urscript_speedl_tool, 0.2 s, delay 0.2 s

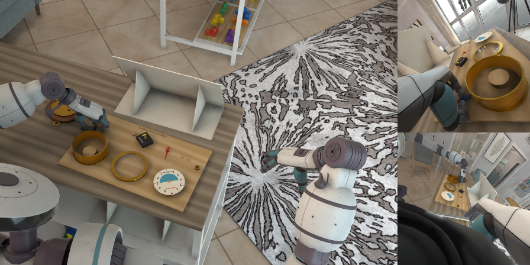R 325 1060 724, -1 100 0, -74 -1 67, 119, tips 21 -14 152, 30 130 154, 6 130 154. L -331 1273 1077, 6 100 0, -100 6 -1, 0, tips 24 -42 133, 27 -72 135, 8 -54 90. Base. Camera 2143, 4 76 65, 100 -6 0

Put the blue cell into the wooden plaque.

speedl(in_tool([0.000, 0.000, 0.000, 0.00, 0.00, 0.00]), a=5) # right
rq_move(0) # right
set_thumb([0.000, 0.000, 0.000]) # right
set_index([0.000, 0.000, 0.000]) # right
set_middle([0.000, 0.000, 0.000]) # right
speedl(in_tool([0.000, -0.002, -0.047, 0.00, 0.00, 0.00]), a=5) # left
rq_move(255) # left
set_thumb([0.000, 0.000, 0.000]) # left
set_index([0.000, 0.000, 0.000]) # left
set_middle([0.000, 0.001, -0.012]) # left
set_base([0.000, 0.000, 0.00])
